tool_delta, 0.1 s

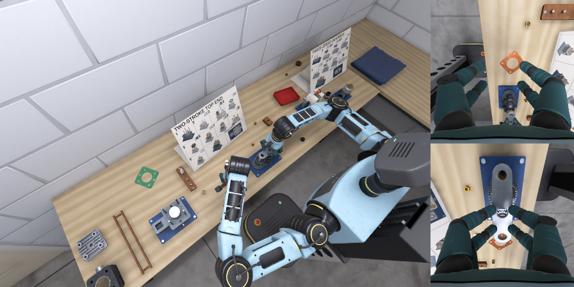R 316 921 454, -1 100 0, 61 0 -79, 17, tips 19 -16 129, 19 17 129, -19 17 129, -19 -17 129. L 106 848 245, 0 100 0, -60 0 80, 53, tips 19 35 131, 19 -35 131, -19 -35 131, -19 35 131. Base. Camera 1068, 4 88 46, 100 -4 0

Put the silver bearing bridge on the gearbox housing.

R502498501500500500485t500514494i500475487m500475487r500526487 L498502500500500500499t500500500i500500500m500500500r500501501 B498502500
